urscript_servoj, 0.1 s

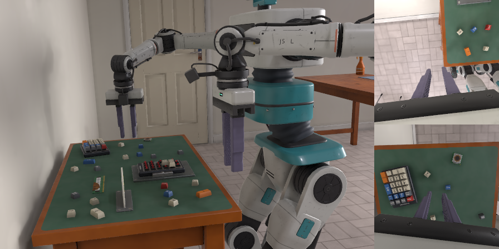R joints 92 36 -104 88 -90 83 -25, 503 -222 843, -3 -11 -99, -97 24 0, 31. L joints 98 91 -96 123 91 -92 32, 330 410 912, 0 0 -100, 0 -100 0, 33. Torso joints 339. Base. Camera 607 1160 1181, -22 -95 -22, -97 24 -4
servoj([1.6068, 0.6351, -1.8232, 1.5338, -1.5766, 1.4423, -0.4323]) # right
rq_move(193) # right
servoj([1.7028, 1.5836, -1.6760, 2.1408, 1.5846, -1.5985, 0.5601]) # left
rq_move(190) # left
set_torso([0.339])
set_base([0.000, 0.000, 0.0000])

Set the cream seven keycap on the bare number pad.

servoj([1.5874, 0.6820, -1.8257, 1.4178, -1.5599, 1.4586, -0.2859]) # right
set_base([0.000, 0.000, 0.0002])
